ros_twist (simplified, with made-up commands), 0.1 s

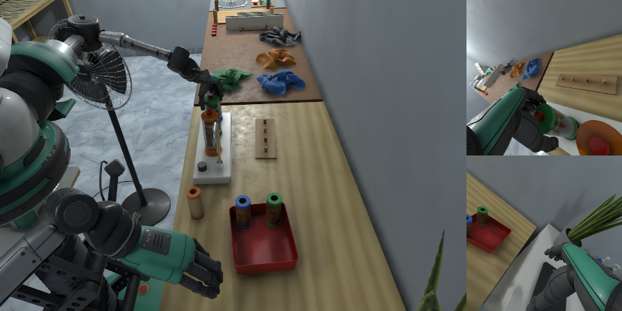R 421 -251 304, 0 0 -100, 100 0 0, 96, tips 15 -12 123, 21 106 124, 4 106 125, -13 107 122, -28 104 102. L 423 477 184, -1 0 -100, -67 -74 1, 69, tips 15 -5 125, 21 -88 126, 4 -88 126, -13 -89 122, -26 -87 110. Base. Camera 532 -521 806, -3 75 -66, 100 0 -4

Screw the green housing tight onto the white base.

right_twist: {linear: {x: 0.000, y: 0.000, z: 0.000}, angular: {x: 0.00, y: 0.00, z: 0.00}}
right_gripper: {position: 0.096}
right_thumb: {thumb_x: 0.000, thumb_y: 0.000, thumb_z: 0.000}
right_index: {index_x: 0.000, index_y: 0.000, index_z: 0.000}
right_middle: {middle_x: 0.000, middle_y: 0.000, middle_z: 0.000}
right_ring: {ring_x: 0.000, ring_y: 0.000, ring_z: 0.000}
right_little: {little_x: 0.000, little_y: 0.000, little_z: 0.000}
left_twist: {linear: {x: 0.005, y: 0.004, z: 0.000}, angular: {x: 0.03, y: -0.02, z: 2.06}}
left_gripper: {position: 0.062}
left_thumb: {thumb_x: 0.000, thumb_y: -0.044, thumb_z: 0.000}
left_index: {index_x: 0.000, index_y: 0.039, index_z: 0.000}
left_middle: {middle_x: 0.000, middle_y: 0.026, middle_z: 0.000}
left_ring: {ring_x: 0.000, ring_y: 0.026, ring_z: 0.000}
left_little: {little_x: -0.001, little_y: 0.024, little_z: 0.003}
cmd_vel: {linear: {x: 0.000, y: 0.000}, angular: {z: 0.00}}
